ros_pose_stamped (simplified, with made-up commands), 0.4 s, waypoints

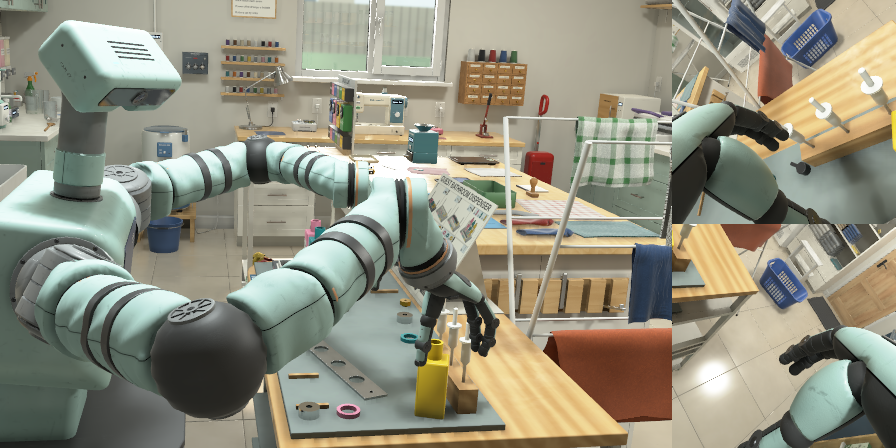R 494 -265 273, 0 0 -100, 94 34 0, 74, tips 12 -4 105, 20 83 105, 5 82 105. L 541 170 216, 0 0 -100, -92 -39 0, 74, tips 13 4 104, 20 -83 105, 5 -83 105. Base. Camera 198 -1082 631, 18 95 -24, 98 -17 5
right_pose: {position: {x: 0.4944, y: -0.2646, z: 0.2735}, orientation: {x: 0.577, y: 0.817, z: -0.002, w: 0.001}}
right_gripper: {position: 0.0737}
right_thumb: {thumb_x: 0.0123, thumb_y: -0.0037, thumb_z: 0.1049}
right_index: {index_x: 0.0198, index_y: 0.0830, index_z: 0.1054}
right_middle: {middle_x: 0.0051, middle_y: 0.0822, middle_z: 0.1051}
left_pose: {position: {x: 0.5413, y: 0.1705, z: 0.2163}, orientation: {x: -0.833, y: 0.554, z: -0.001, w: 0.002}}
left_gripper: {position: 0.0744}
left_thumb: {thumb_x: 0.0125, thumb_y: 0.0044, thumb_z: 0.1044}
left_index: {index_x: 0.0198, index_y: -0.0827, index_z: 0.1053}
left_middle: {middle_x: 0.0052, middle_y: -0.0826, middle_z: 0.1055}
base: {forward: 0.0000, left: 0.0000, turn_left: 0.000}

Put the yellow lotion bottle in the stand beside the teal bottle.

right_pose: {position: {x: 0.4944, y: -0.2649, z: 0.2735}, orientation: {x: 0.576, y: 0.817, z: -0.001, w: 0.001}}
right_gripper: {position: 0.0734}
right_thumb: {thumb_x: 0.0124, thumb_y: -0.0037, thumb_z: 0.1049}
right_index: {index_x: 0.0198, index_y: 0.0824, index_z: 0.1053}
right_middle: {middle_x: 0.0052, middle_y: 0.0820, middle_z: 0.1051}
left_pose: {position: {x: 0.5712, y: 0.1106, z: 0.1785}, orientation: {x: -0.943, y: 0.332, z: 0.000, w: 0.002}}
left_gripper: {position: 0.0742}
left_thumb: {thumb_x: 0.0126, thumb_y: 0.0044, thumb_z: 0.1044}
left_index: {index_x: 0.0198, index_y: -0.0822, index_z: 0.1053}
left_middle: {middle_x: 0.0052, middle_y: -0.0828, middle_z: 0.1055}
